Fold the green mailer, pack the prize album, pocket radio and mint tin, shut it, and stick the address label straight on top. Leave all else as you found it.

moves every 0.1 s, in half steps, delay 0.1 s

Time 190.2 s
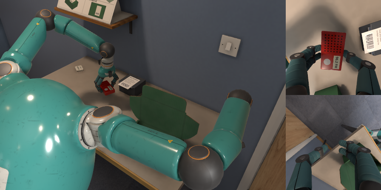C537 R572670391500600500403500477028t500477646i512522647m488522646e531607328 L455686509491598516585499552050t500531645i512465647m488464646e393599516

L519504389498530500500
L517504390498530500500e557488472
L517504390500530500500
L517504392500530500500
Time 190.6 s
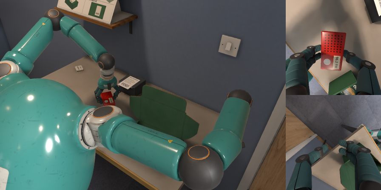C537 R572670391500600500403500477028t500477646i512522647m488522646e531607328 L460687485495598517595500531050t500531645i512465647m488464646e404597512

L519502389498532500500
L519504391498532500500
L525504393500530500500
L542504403500532500500e574504436
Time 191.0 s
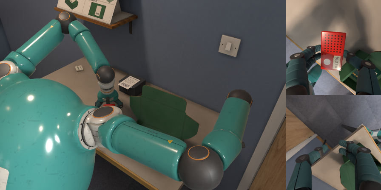C537 R572670391500600500403500477028t500477646i512522647m488522646e531607328 L464687462499598518600500508050t500531645i512465647m488464646e419596503

L562504415498532500500
L581504431498532500500
L592504442498532500500
L595502450500530498500
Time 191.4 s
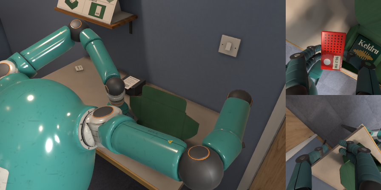C537 R572670391500600500403500477028t500477646i512522647m488522646e531607328 L479688444502598517599501484050t500531645i512465647m488464646e435599489

L597502450500530498500
L598504452500530498500
L598504452500530498500
L598504452500532498500
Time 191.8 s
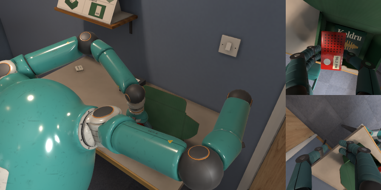C537 R572670391500600500403500477028t500477646i512522647m488522646e531607328 L500689434506598516593501463050t500531645i512465647m488464646e446607476

L592504454500530498500
L557502472500518498500
L519500492
Lt500474492i500530492m500515498
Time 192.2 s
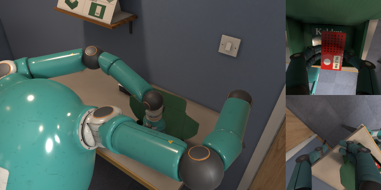C537 R572670390500600500403500477028t500477646i512522647m488522646e531607328 L516690426509599515585501448050t500531645i512465647m488464646e453615461

hold
hold
hold
L507520507
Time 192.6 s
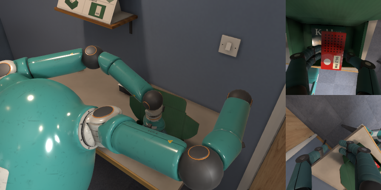C537 R572670391500600500403500477028t500477646i512522647m488522646e531607328 L516690426509598515585500447050t500531645i512465647m488464646e453615461

L511542513
L509554511
L505554506
L502554502
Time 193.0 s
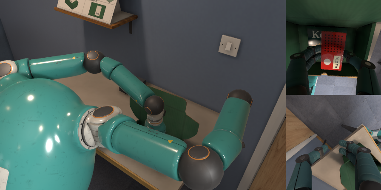C537 R572670391500600500403500477028t500477646i512522647m488522646e531607328 L518699428509598515585500448050t500531645i512465647m488464646e453620461

L500552502
L500542502
L500532500t500480494i500523494m500511498
L500516500t500493499i500508499m500504500
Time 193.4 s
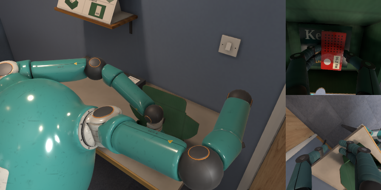C537 R572670391500600500403500477028t500477646i512522647m488522646e531607328 L518709429509598515585500448050t500531645i512465647m488464646e454626460

Lt500501500i500499500m500499500
Lt500502500i500498500m500498501
Lt500502500i500497500m500496501
Lt500503500i500496500m500495501
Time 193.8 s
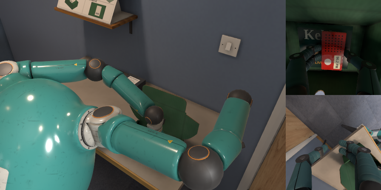C537 R572670391500600500403500477028t500477646i512522647m488522646e531607328 L518710429509598515585500448054t500535645i512463647m488463645e454627459

Lt500509500i500494500m500490501
Li500496500m500488502
Lt500505500m500487502
Lm500486502
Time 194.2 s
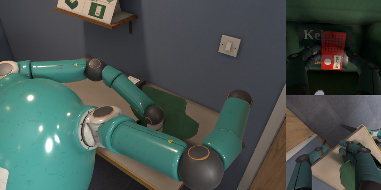C537 R572670391500600500403500477028t500477646i512522647m488522646e531607328 L518709429509598515585500448066t500543645i512458647m488461646e454628459

Lm500486501
L498508500m500486501
Lm500487500
Lm500488500
Lm500488500
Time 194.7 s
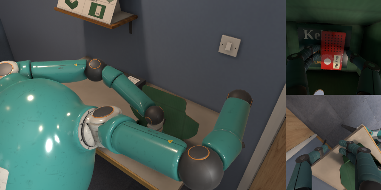C537 R572670391500600500403500477028t500477646i512522647m488522646e531607328 L518709429509598515585500448069t500543645i512458647m488455647e454628459

L498500502t500503500i500497500m500487500
L498462502m500487500
L498416502t500503500m500494500
L496390502m500508500
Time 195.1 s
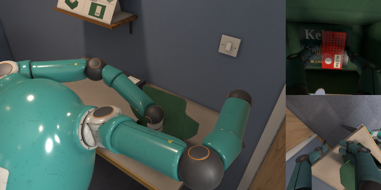C537 R572670391500600500403500477028t500477646i512522647m488522646e531607328 L518707429509598515585500448078t500545645i512456647m488443647e454626460

L486396505500498500500t500498500i500502500m500504500
L456424521500494500500t500497500m500511500e478432542
L425458534500490500500t500501500i500501500m500501500
L406482544502486502500t500495500i500505500m500505501
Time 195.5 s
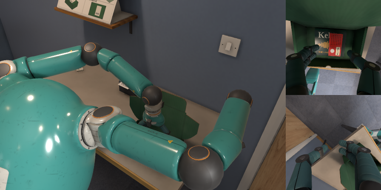C537 R572670390500600500403500477028t500477646i512522647m488522646e531607328 L513686431510598516586500449075t500544645i512457647m488448647e451611466

L400496547502486502500t500501500i500501500m500503500
L400502547502486502500t500499500m500504500
L400504545502486502500m500504500
L398504545502484502500m500504500
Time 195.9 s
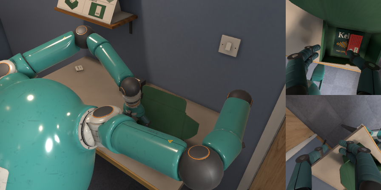C537 R572670391500600500403500477028t500477646i512522647m488522646e531607328 L493683440508598518591500458071t500544646i512459647m488453647e441601482

L400502549504484502500t500498500i500501500m500501500e447470552
L408502558504486502500t500488499i500508499m500507499e443472550
L417504569502486502500t500501500i500499500m500503500e435480555
L432502581502484502500t500503500
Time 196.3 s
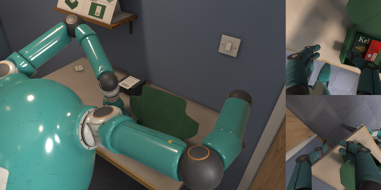C537 R572670391500600500403500477028t500477646i512522647m488522646e531607328 L471684450507598521595500468064t500540645i512460647m488457647e429595494

L443502592502484502500i500496500m500499500
L452502600502486502500
L454502601504486502500t500501500
L456502601504486502500e416498541
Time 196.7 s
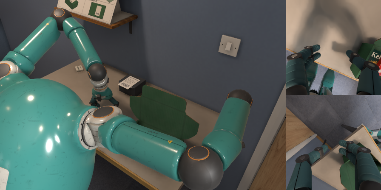C537 R572670391500600500403500477028t500477646i512522647m488522646e531607328 L458684469504597522598501479067t500542645i512458647m488458647e412594507

L456502601504486502500e413498535
L456502601504486502500e415502529
L456502601504486500500
L456500601504486500500
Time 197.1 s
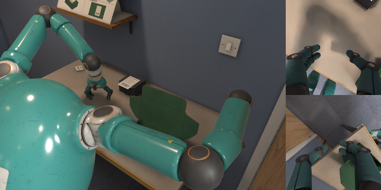C537 R572670391500600500403500477028t500477646i512522647m488522646e531607328 L448685491501597525599502489068t500543645i512458647m488458647e393594515

L456500601504486500500
L456500601502486502500
L456502601502486502500e434506503
L456502601504486500500
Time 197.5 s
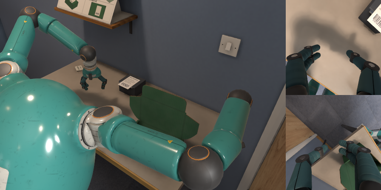C537 R572670391500600500403500477028t500477646i512522647m488522646e531607328 L438685513498596526600502500068t500543645i512458647m488458647e375597518

L456500599504486500500
L454500601504484500500
L456502601504486500500
L456502601504486500500
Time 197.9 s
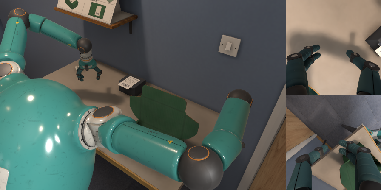C537 R572670391500600500403500477028t500477646i512522647m488522646e531607328 L428685534495596528599502511068t500543645i512458647m488458647e362600518

L456502599504486500500e478508498
L456500599504486500500
L456500601504486500500
L454502601502486502500
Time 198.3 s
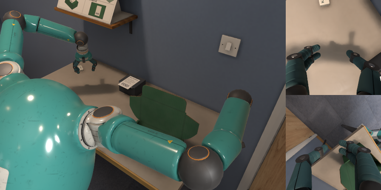C537 R572670391500600500403500477028t500477646i512522647m488522646e531607328 L418685556493595529598501521068t500543645i512458647m488458647e357602518

L456502599502486500500
L458502599504486500500
L456502599504486500500e523514510
L456502599504486500500e527520511
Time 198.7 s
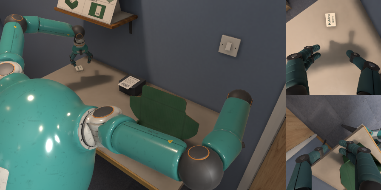C537 R572670391500600500403500477028t500477646i512522647m488522646e531607328 L408686578489595529595501531068t500543645i512458647m488458647e357607519

L458504599504486500500e534530515
L461524591504488500500
L466546578504490500500
L479576546504492500500
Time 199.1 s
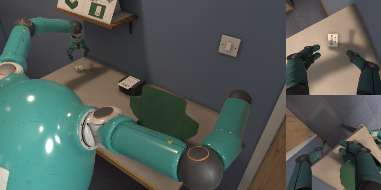C537 R572670391500600500403500477028t500477646i512522647m488522646e531608328 L398688599487595530591500541068t500543645i512458647m488458647e365614522

L492594519
L498564504
L500522500
hold
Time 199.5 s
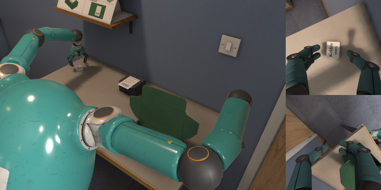C537 R572670391500600500403500477028t500477646i512522647m488522646e531608328 L395703605485594530590500544068t500543645i512458647m488458647e371625524

hold
hold
hold
L500528500
L500554500
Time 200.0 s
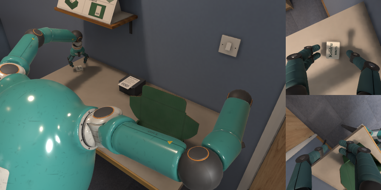C537 R572670391500600500403500477028t500477646i512522647m488522646e531608328 L395704605486594531590499544068t500543645i512458647m488458647e371625524

L500554500
L500536502
L500520500
Lt500492500i500508500m500509501
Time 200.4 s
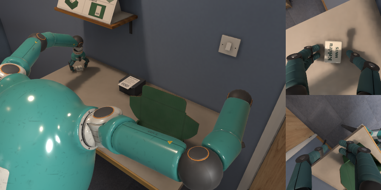C537 R572670391500600500403500477028t500477646i512522647m488522646e531608328 L395712605485594531590499544068t500543645i512458647m488457646e373631525

L500518500498500500500t500488500i500512500m500512501
Lt500488500i500512500m500513501
Lt500488500i500512500m500512501
Lt500495500i500505500m500512501
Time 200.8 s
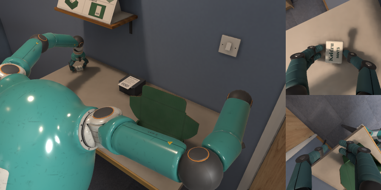C537 R572670390500600500403500477028t500477646i512522647m488522646e531608328 L395712605483594530590502544051t500533646i512468647m488460645e374632525

Lt500501500i500500499m500512501
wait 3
Lt500495499i500502500m500503500
Lt500484496i500510498m500512499
Lt500475492i500518496m500520497
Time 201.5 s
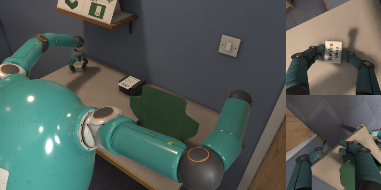C537 R572670390500600500403500477028t500477646i512522647m488522646e531608328 L394712605483594529590502544048t500530646i512470646m488461646e375632525

Lt500475490i500522494m500525496
Lt500477491i500525493m500525496
Lt500477491i500527492m500519497
hold
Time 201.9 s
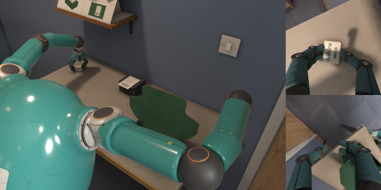C537 R572670390500600500403500477028t500477646i512522647m488522646e531608328 L395712605483594530590502544039t500524644i512469646m488466645e374632525

hold
L504502502
L504482502
L504444502
L500408500502500498500t500477491i500522494m500521496
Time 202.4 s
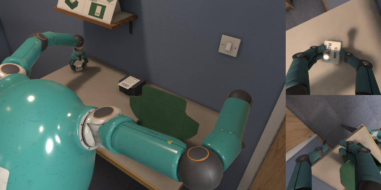C537 R572670391500600500403500477028t500477646i512522647m488522646e531608328 L395710605484594530590501544037t500524644i512473646m488466646e374630525

L501392494
L506400483500498500500
L520426458500496500500e475436489
L533456428500494500500t500482494i500518494m500516496
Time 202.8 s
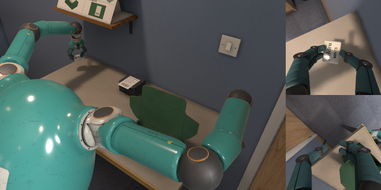C537 R572670391500600500403500477028t500477646i512522647m488522646e531608328 L397688602485594531589500545037t500524644i512473646m488466647e368618523

L539480411500492500500t500485495i500516495m500514496
L542498403498492500500t500482494i500518494m500517496
L542504403498492500500t500479492i500520493m500519495
L544504403498492500500t500476491i500522493m500521495
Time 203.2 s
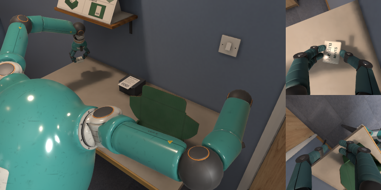C537 R572670391500600500403500477028t500477646i512522647m488522646e531607328 L405685583483594530587500549037t500524645i512473646m488467647e362607520

L544502403498490500500
L544502403498490500500e512478495
L544504403498492500500t500477491i500523492e524476496
L544504403500492500500e526482497
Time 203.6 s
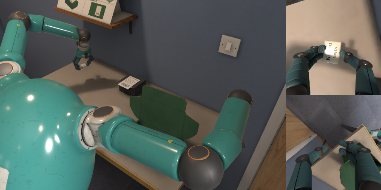C537 R572670391500600500403500477028t500477646i512522647m488522646e531607328 L415685562481594529584500555037t500524645i512473646m488467647e362603519

L542506403498492500500t500479492i500521493m500518495e530488499
L544502403498492500500t500485495i500517495m500514497
L544504403498492500500
L544504403500490500500
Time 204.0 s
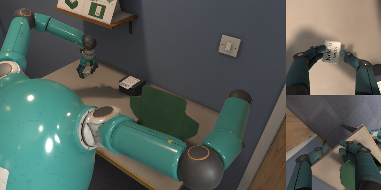C537 R572670391500600500403500477028t500477646i512522647m488522646e531607328 L425686541480594528580500560038t500525645i512473646m488467647e369599519

L544504403500490500500t500484495i500516495
L542504403498492500500
L544502403498492500500e571490489
L544502405498492500500e575488484
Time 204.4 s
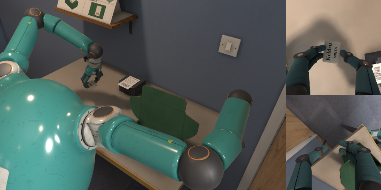C537 R572670391500600500403500477028t500477646i512522647m488522646e531607328 L434687520478594526576500565038t500525645i512473646m488467647e380598518

L544502403498492500500
L542504401498492500500
L542504401500492500500
L544504403500492500500
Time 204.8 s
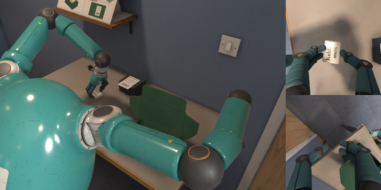C537 R572670391500600500403500477028t500477646i512522647m488522646e531607328 L444687499476594525572500569038t500525645i512473646m488467647e397597514

L544502403498492498500
L544502403498492498500e580500453
L542502405500490500500
L542504403500490500500
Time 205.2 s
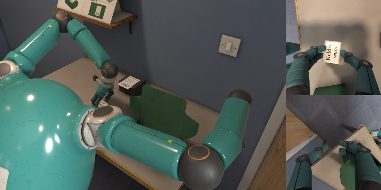C537 R572670391500600500403500477028t500477646i512522647m488522646e531607328 L454688479475594523568500574038t500525645i512473646m488467647e415597506

L544502403498492500500
L546504405498492500500
L555504410498492500500
L564504419500492500500
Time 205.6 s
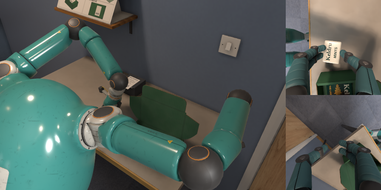C537 R572670391500600500403500477028t500477646i512522647m488522646e531607328 L464688458473594522563500578038t500525645i512473646m488467647e431599494

L578502434500492498500
L589502446500492498500
L596502454498492500500t500483495i500518494m500515496
L596504456498492500500t500481493i500520493m500518495
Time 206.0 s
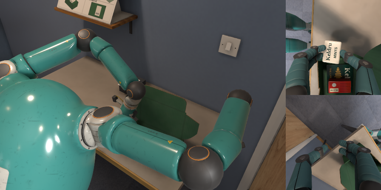C537 R572670391500600500403500477028t500477646i512522647m488522646e531607328 L482689444472594520557500582038t500525645i512473646m488467647e444605479

L592504460500492498500t500478492i500522493m500519495
L585504463502492498500t500476491i500522492m500520494
L558502474m500520495
L523502490
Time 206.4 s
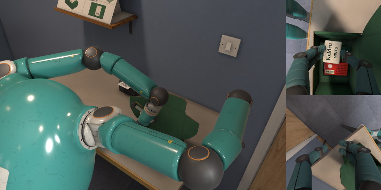C537 R572670391500600500403500477028t500477646i512522647m488522646e531607328 L501690436470594518552500585037t500525645i512474646m488467646e453615460

L506500501500500498500t500477492m500519495
Lt500483495i500517495m500514497
Lt500484496i500516495m500513497
Lt500484495
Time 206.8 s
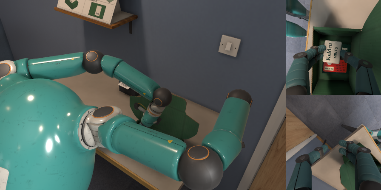C537 R572670391500600500403500477028t500477646i512522647m488522646e531607328 L502690436471594518552500585038t500525645i512474646m488467646e454617456

L503514506
L507534513
L507548513
L505552508
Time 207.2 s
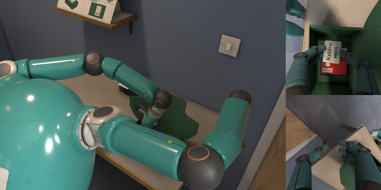C537 R572670391500600500403500477028t500477646i512522647m488522646e531607328 L503694437471594518552500585038t500526645i512474646m488467646e454619456

L502552502
L500554502
L502546502
L502536500t500485495i500514495m500512497
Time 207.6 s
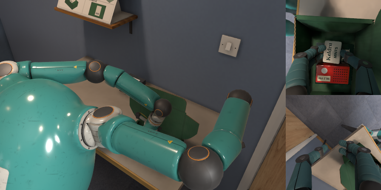C537 R572670391500600500403500477028t500477646i512522647m488522646e531607328 L504706438471594518552500585038t500526645i512474646m488467646e455627455

L500520500t500493498i500507498m500505499
Lt500501500i500500501m500499500
Lt500501500i500498501m500498500
Lt500502500i500496501m500497500
Lt500503500i500495501m500496500
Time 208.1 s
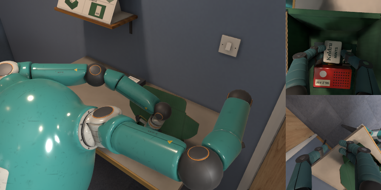C537 R572670391500600500403500477028t500477646i512522647m488522646e531607328 L504708438471594518552500585041t500528646i512474645m488466646e455630454

Lt500511500i500489501m500492500
L500506500i500488502m500495500
Lt500506500i500489501m500499500
Li500496501
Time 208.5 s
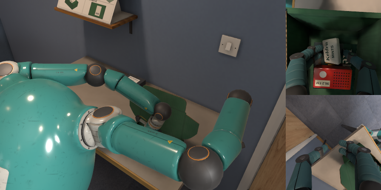C537 R572670391500600500403500477028t500477646i512522647m488522646e531607328 L504709438471594518552500585056t500536646i512465646m488461646e455631454

Li500501500m500500501
hold
hold
L498460496t500503500i500498500m500496501
L495418490
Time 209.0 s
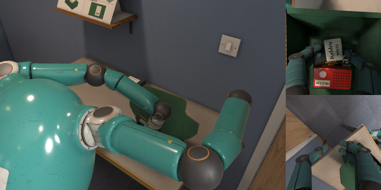C537 R572670391500600500403500477028t500477646i512522647m488522646e531607328 L504708438471594517552501585059t500538646i512462647m488461646e455631454

L488400479t500503500m500499500
L476408466
L472410461
L474416461m500501500
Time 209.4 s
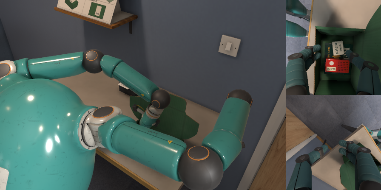C537 R572670391500600500403500477028t500477646i512522647m488522646e531607328 L500688433472594518552500585064t500541646i512460647m488459647e454617457

L483448474
L495484490
hold
hold
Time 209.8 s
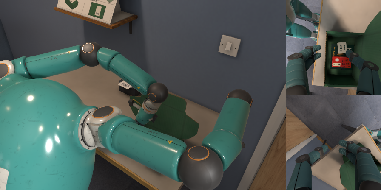C537 R572670391500600500403500477028t500477646i512522647m488522646e531607328 L497679428471594518552500585064t500541646i512460647m488460647e453609456

hold
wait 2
L498502500
hold
L500500500
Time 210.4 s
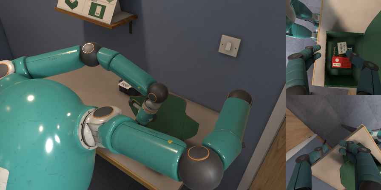C537 R572670391500600500403500477028t500477646i512522647m488522646e531607328 L497679428471594518552500585064t500541646i512460647m488460647e453609456

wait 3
R500500502 L500500502
R500500504 L500500504 B499499500
R501500506 L501500506 B497498500
R501500506 L499500506 B496498500
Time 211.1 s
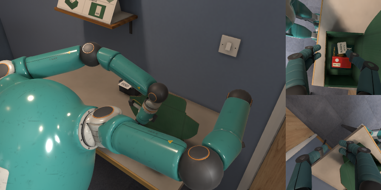C537 R572670391500600500403500477028t500477646i512522647m488522646e531607328 L497679428471594518552500585064t500541646i512460647m488460647e453609456

R501500508 L499500508 B496498500
R499500512 L499500512 B496497500
R499500514 L501500514 B495497500
R501500514 L501500514 B494496500
